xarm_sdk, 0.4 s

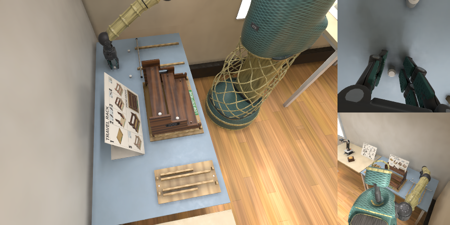R 986 -466 23, 0 0 -100, -94 34 0, 37. Base. Camera 1127 600 1059, -24 -43 -87, -87 50 0
arm.set_servo_cartesian([985.8, -465.9, 23.5, -179.8, -0.1, -110.1])
arm.set_gripper_position(277)
base.move(0.0, 0.0, 0.0)

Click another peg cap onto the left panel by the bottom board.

arm.set_servo_cartesian([985.8, -465.4, 23.6, -179.8, -0.1, -110.1])
arm.set_gripper_position(76)
